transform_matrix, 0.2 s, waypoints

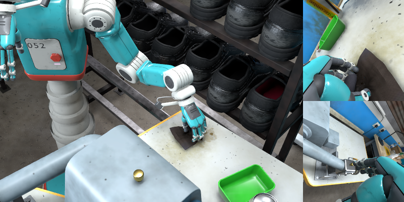R 345 34 1107, 0 0 -100, 100 0 0, 63, tips 10 -8 81, 14 69 82, 3 70 83, -8 70 80, -19 69 68. L 242 396 770, 1 1 -100, -83 -56 -2, 28, tips 10 -12 82, 14 -51 83, 3 -49 82, -8 -45 80, -18 -47 72. Camera 868 286 1550, -69 0 -72, 0 100 1
right matrix: 0.001 1.000 -0.002 0.345 1.000 -0.001 -0.002 0.034 -0.002 -0.002 -1.000 1.107; gripper: 0.063; thumb: 0.010 -0.008 0.081; index: 0.014 0.069 0.082; middle: 0.003 0.070 0.083; ring: -0.008 0.070 0.080; little: -0.019 0.069 0.068
left matrix: 0.561 -0.828 0.014 0.242 -0.828 -0.561 0.011 0.396 -0.001 -0.018 -1.000 0.770; gripper: 0.028; thumb: 0.010 -0.012 0.082; index: 0.014 -0.051 0.083; middle: 0.003 -0.049 0.082; ring: -0.008 -0.045 0.080; little: -0.018 -0.047 0.072

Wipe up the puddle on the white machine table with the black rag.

right matrix: 0.001 1.000 -0.001 0.345 1.000 -0.001 -0.001 0.034 -0.001 -0.001 -1.000 1.107
left matrix: 0.561 -0.828 0.015 0.254 -0.828 -0.561 0.010 0.413 0.000 -0.019 -1.000 0.770; index: 0.014 -0.050 0.083; middle: 0.003 -0.050 0.082; little: -0.018 -0.046 0.072
